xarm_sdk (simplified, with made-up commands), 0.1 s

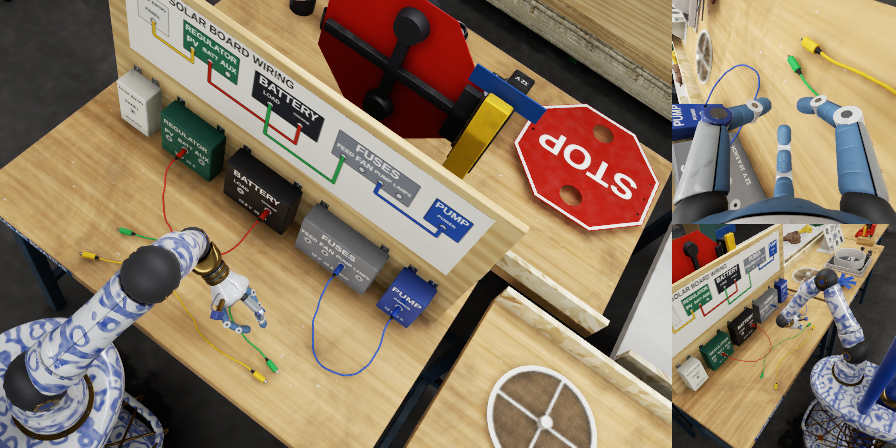R 457 -217 85, 1 -76 -65, -1 65 -76, 34, tips 0 -25 146, 22 13 146, -21 13 146. Base. Camera -23 -411 1523, 49 12 -86, 55 -81 21
arm.set_servo_cartesian([457.2, -217.2, 84.5, -130.9, -0.1, -179.2])
arm.set_gripper_position(205)
arm.move_thumb(0.0, -25.2, 146.3)
arm.move_index(21.9, 12.8, 146.2)
arm.move_middle(-21.4, 12.7, 146.1)
base.move(0.0, 0.0, 0.0)

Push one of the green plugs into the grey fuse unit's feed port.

arm.set_servo_cartesian([442.9, -233.5, 74.2, -131.5, 0.0, -188.2])
arm.set_gripper_position(207)
arm.move_thumb(0.0, -25.3, 146.2)
arm.move_index(21.9, 12.8, 146.1)
arm.move_middle(-21.4, 12.8, 146.1)
base.move(0.1, 0.0, 0.0)
